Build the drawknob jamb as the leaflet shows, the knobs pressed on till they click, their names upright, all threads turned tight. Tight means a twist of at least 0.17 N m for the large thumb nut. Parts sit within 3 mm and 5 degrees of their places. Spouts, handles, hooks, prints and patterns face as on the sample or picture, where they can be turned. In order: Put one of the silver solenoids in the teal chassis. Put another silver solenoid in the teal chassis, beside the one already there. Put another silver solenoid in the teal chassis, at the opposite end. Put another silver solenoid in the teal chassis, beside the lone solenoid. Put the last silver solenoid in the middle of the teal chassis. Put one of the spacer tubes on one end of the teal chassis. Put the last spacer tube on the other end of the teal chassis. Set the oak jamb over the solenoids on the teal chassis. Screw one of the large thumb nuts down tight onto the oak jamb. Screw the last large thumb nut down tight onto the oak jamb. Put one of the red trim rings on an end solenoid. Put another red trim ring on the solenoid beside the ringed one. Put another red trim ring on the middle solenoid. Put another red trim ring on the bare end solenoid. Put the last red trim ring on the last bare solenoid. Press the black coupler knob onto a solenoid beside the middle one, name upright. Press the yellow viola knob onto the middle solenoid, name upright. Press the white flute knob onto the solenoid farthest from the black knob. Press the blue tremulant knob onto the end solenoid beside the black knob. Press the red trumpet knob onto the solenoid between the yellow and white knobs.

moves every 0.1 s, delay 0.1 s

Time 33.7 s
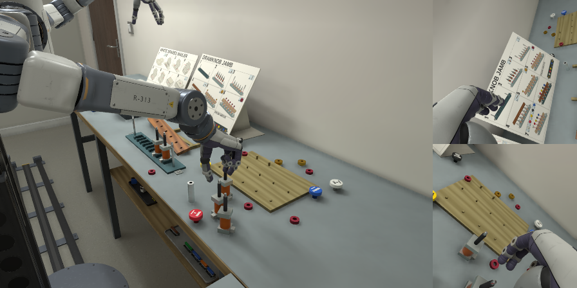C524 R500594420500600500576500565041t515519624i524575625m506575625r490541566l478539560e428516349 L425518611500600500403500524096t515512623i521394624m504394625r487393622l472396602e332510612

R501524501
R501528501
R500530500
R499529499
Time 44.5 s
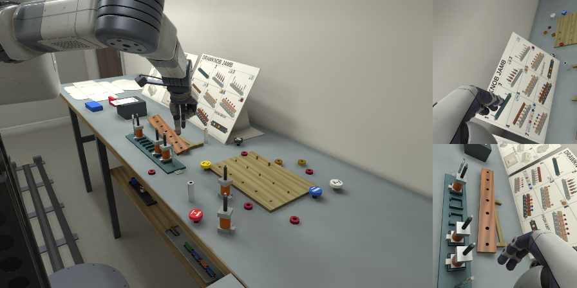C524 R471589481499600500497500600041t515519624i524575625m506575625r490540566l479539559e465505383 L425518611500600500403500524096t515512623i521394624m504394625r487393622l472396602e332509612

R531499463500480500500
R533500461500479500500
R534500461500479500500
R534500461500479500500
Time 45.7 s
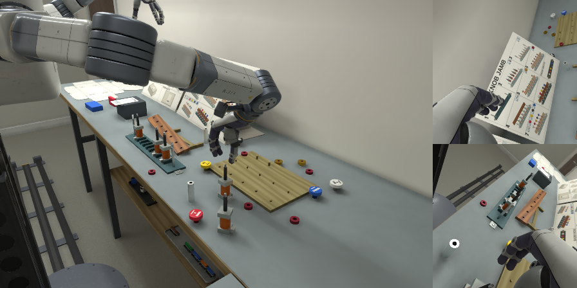C524 R505593440499600500437499577041t515519624i524575625m506575625r490540566l479539559e463516379 L425518611500600500403500524096t515512623i521394624m504394625r487393622l472396602e332509612

hold
R500507500
R501515500
R501525500
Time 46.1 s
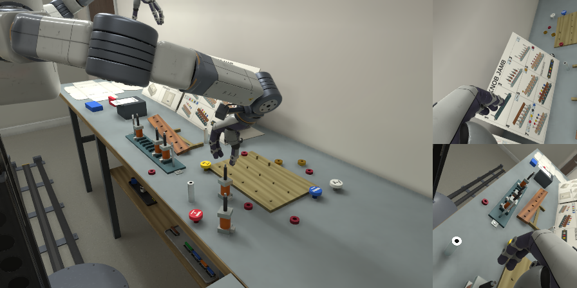C524 R505595440500600500437500577041t515519624i524575625m506575625r490540566l479539559e463517380 L425518611500600500403500524096t515512623i521394624m504394625r487393622l472396602e332509612

R501529501500499499500
R500531501
R500528500e505510509
R499522500e505507508
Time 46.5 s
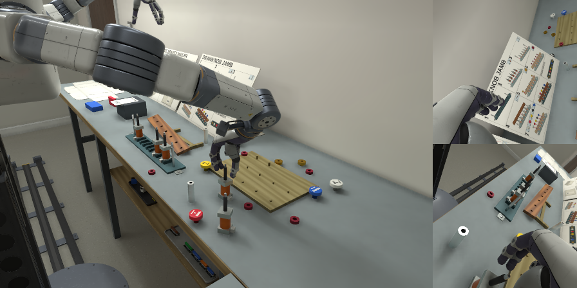C524 R505604440500600500436500577041t515519624i524575625m506575625r490540566l479539559e465521382 L425518611500600500403500524096t515512623i521394624m504394625r487393622l472396602e332509612

R500516500
R500508500
hold
hold
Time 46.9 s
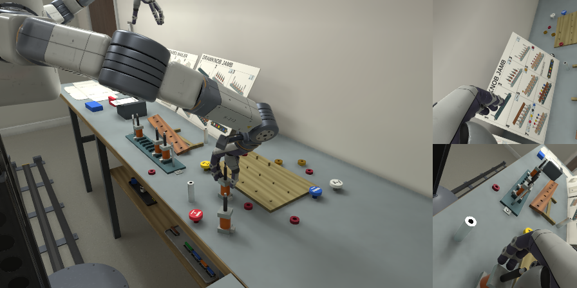C524 R505611440501600500436500577041t515519624i524575625m506575625r490540566l479539559e466523384 L425518611500600500403500524096t515512623i521394624m504394625r487393622l472396602e332510612

Rt500505500i500495500m500494500
Rt500501500i500499500m500499500
Rt500506499i500497499m500497499r500500499l500500499
Rt499508500i500496500m500495500r501500500l500500501
Ri500495500m500495500l500500501
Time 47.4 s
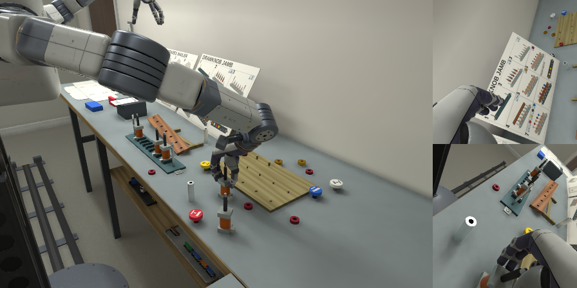C524 R505611440501600500436500577036t516522624i524572625m506572625r490540566l479539559e466523384 L425518611500600500403500524096t515512623i521394624m504394625r487393622l472396602e332510612

Rt500502501i500497501r500500501l500500501
R500500500500499500500t500499500i500501500m500499500
Rt501505499i499498500m500497499r500500499l500500499
Rt501512497i499495499m500494498r500500497l501500497
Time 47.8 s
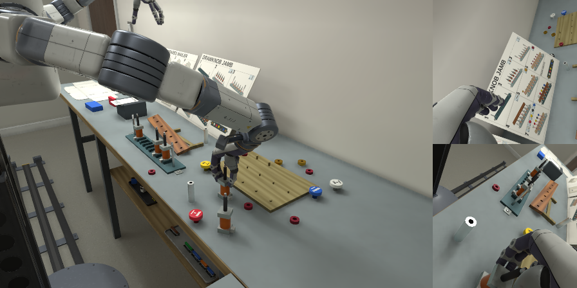C524 R505611440501600500436500577028t515526625i524569626m506569625r490540566l478539560e466523384 L425518611500600500403500524096t515512623i521394624m504394625r487393622l472396602e332510612

Rt501515496i499493498m500493497
Rr500500497
R500497500t501515496i499492498m500492497r500500497l501500497
R500490500t501514496m500492498
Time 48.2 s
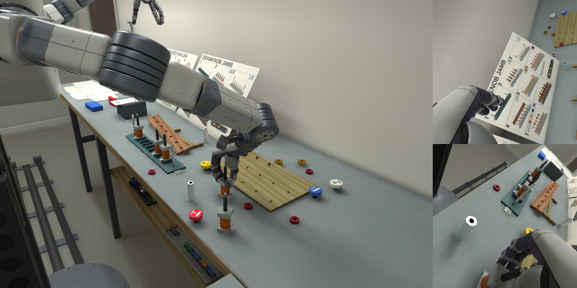C524 R505611440501600500435500576025t515528624i523568625m506568625r490540563l479539557e466523384 L425518611500600500403500524096t515512623i521394624m504394625r487393622l472396602e332510612

R499479501r500500497
R498467503r500500497l500500498
R493459508500503500500
R485454517500508500500r500501497l500500498e491479483
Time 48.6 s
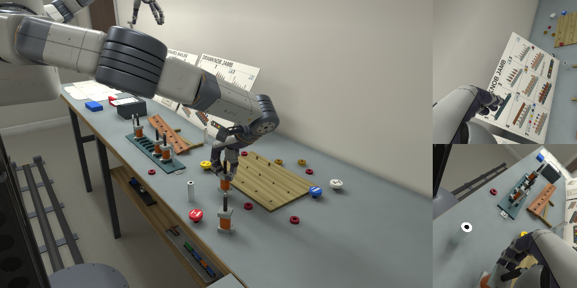C524 R505603441501600500435500576025t515528624i523568625m506568625r491540559l479539554e464519381 L425518611500600500403500524096t515512623i521394624m504394625r487393622l472396602e332510612

R478458525500514500500
R473466531500518501500
R470475534500520501500i500493498r499501499l500501499
R468481537500520500500
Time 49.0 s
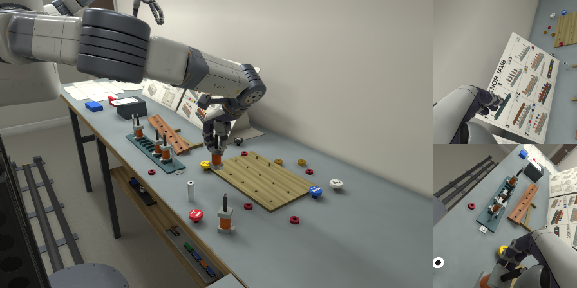C524 R496588451500600499451501587025t515528624i523568625m506568625r491541557l479539553e459513374 L425518611500600500403500524096t515512623i521394624m504394625r487393622l472396602e332510612

R467485537500521500500e494490493
R466488538500521500500r500502499l500501499e499488499
R467489538501521500500
R466490539501521500500
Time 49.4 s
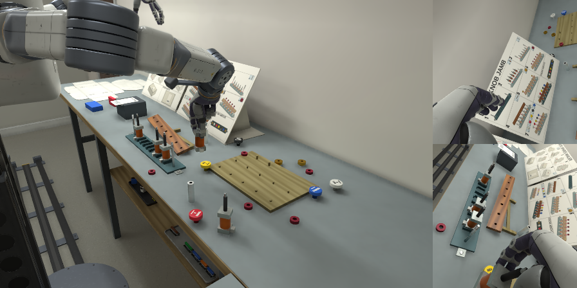C524 R484582465501600499476501597025t515528624i524568625m507568625r490542556l478541552e459509373 L425518611500600500403500524096t515512623i521394624m504394625r487393622l472396602e332509612

R466491538501521501500
R466490539500521501500
R467491538500521500500e516494525
R467491539500521500500
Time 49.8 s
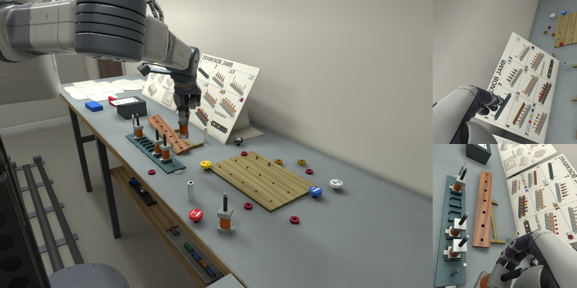C524 R472579478500600499500501600025t515528624i524568625m507568625r490543556l478541551e462506378 L425518611500600500403500524096t515512623i521394624m504394625r487393622l472396602e332509612

R466491539501521500500
R467490539501522500500
R467491539501522500500
R467491539501521500500
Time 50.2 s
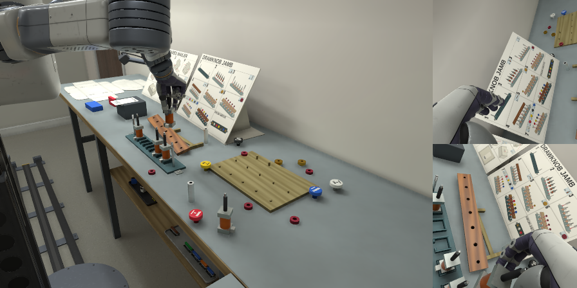C524 R460576493501600499527501596025t515528624i524568625m507568625r490543556l478541551e470506392 L425518611500600500403500524096t515512623i521394624m504394625r487393622l472396602e332509612

R466491539500521500500e518499572
R466493539500521500500e512500579
R465496539500521500500e506500583
R466502538500521500500e498507583
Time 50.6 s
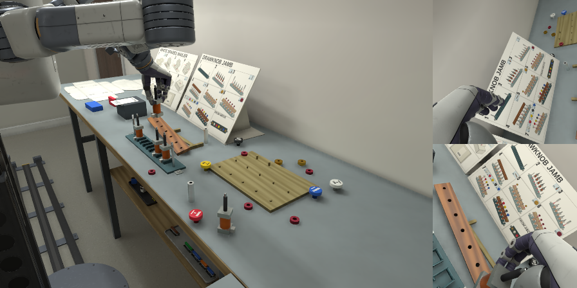C524 R447573508501600499553500585025t515528624i524568625m507568625r490543556l478541551e477507418 L425518611500600500403500524096t515512623i521394624m504394625r487393622l472396602e332509612

R468509537500521500500e490512583
R470521534500521500500e486522575
R476534527500517500500e483528560
R485547517500511500500e487534537
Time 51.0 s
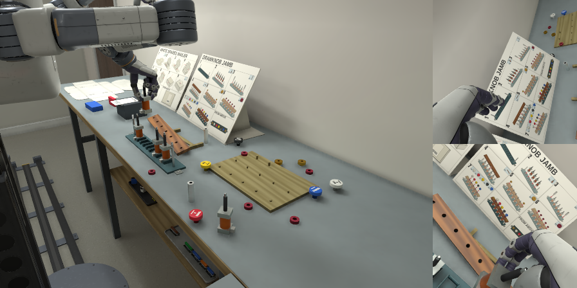C524 R435576523500600499574501567025t515528624i524568625m507568625r490543556l478541551e475511449 L425518611500600500403500524096t515512623i521394624m504394625r487393622l472396602e332509612

R494552507500505500500e491534518
R499551501e494531507
R500543499e495526503
R500532499501500500500e496519501
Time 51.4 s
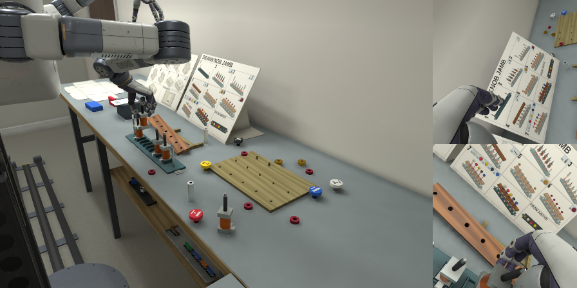C524 R431595528500600499581501559025t515528624i524568625m507568625r490543556l478541551e471524460 L425518611500600500403500524096t515512623i521394624m504394625r487393622l472396602e332510612

R500520500
R500509500
hold
hold
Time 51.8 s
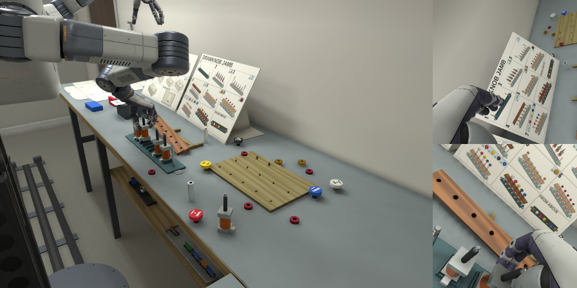C524 R431605527500600499581500559025t515528624i524568625m507568625r490543556l478541551e470530460 L425518611500600500403500524096t515512623i521394624m504394625r487393622l472396602e332509612

hold
hold
hold
R499501500499501499500
R499503500498501499500
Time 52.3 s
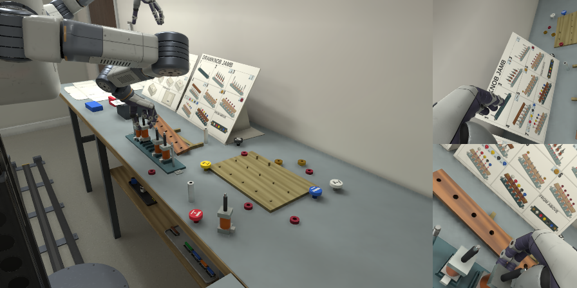C524 R431605527500600499581500559025t515528624i524568625m507568625r490543556l478541551e470530460 L425518611500600500403500524096t515512623i521394624m504394625r487393622l472396602e332509612

R499505500
R500505500
R500505500
R500505500
